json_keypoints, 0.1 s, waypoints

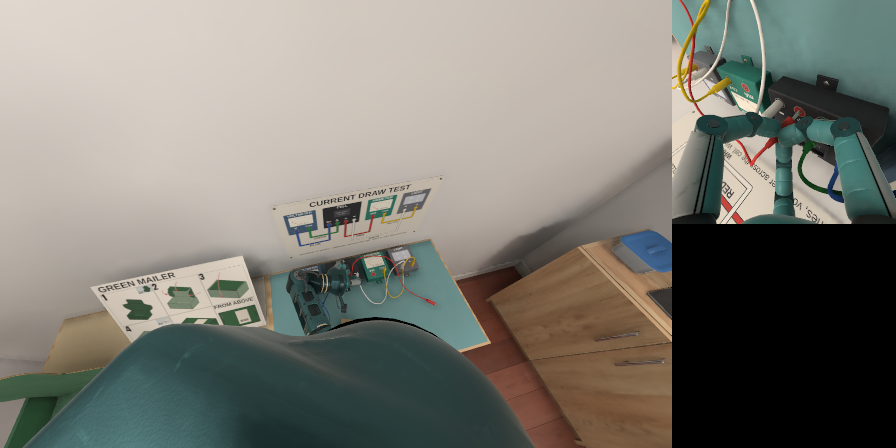R 410 167 65, 65 -18 -74, -14 93 -34, 3, tips 0 -13 138, 2 1 130, -12 7 138. Base. Head 31 54. Camera 92 38 887, 50 30 -81, 52 -85 0
{"arm": {"points": [332.0, 188.8, 153.8, 411.7, 156.8, 69.3, 408.6, 178.1, 61.4], "thumb": [0.0, -12.8, 137.8], "index": [2.4, 1.4, 130.4], "middle": [-11.9, 6.9, 138.1]}, "base": [0.0, 0.0, 0.000], "head": [0.549, 0.949]}

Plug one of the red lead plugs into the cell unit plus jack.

{"arm": {"points": [329.8, 188.4, 150.9, 408.8, 157.7, 65.4, 406.0, 176.3, 58.5], "thumb": [0.0, -1.8, 129.6], "index": [-2.5, -1.5, 127.3], "middle": [3.0, -2.1, 125.8]}, "base": [-0.1, 0.0, 0.001], "head": [0.548, 0.949]}
